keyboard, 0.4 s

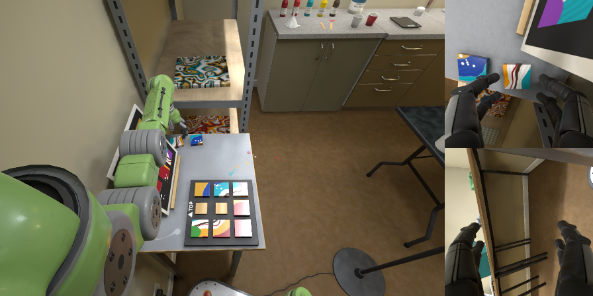R 230 914 -211, -7 36 -93, 3 93 36, 126, tips 18 -74 147, 18 74 147, -18 74 147, -18 -74 147. L -217 683 620, 0 100 0, -95 0 -31, 65, tips 18 41 147, 18 -40 147, -18 -40 146, -18 41 147. Base. Head 20 51. Camera 1583, 0 78 63, 100 0 0

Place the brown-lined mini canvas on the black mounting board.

L> d1 f2 q1
